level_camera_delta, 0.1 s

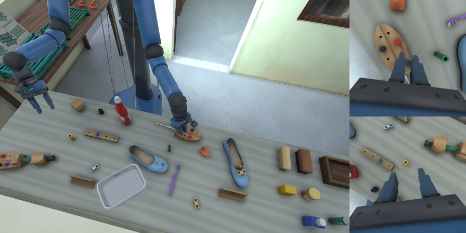R -568 746 466, 22 87 -45, -89 0 -45, 45. L 84 874 424, 18 97 -16, -79 4 -61, 17. Base. Camera 980, 4 86 51, 100 -5 0

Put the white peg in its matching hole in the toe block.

R500500500 L549504509495491499483 B500500500
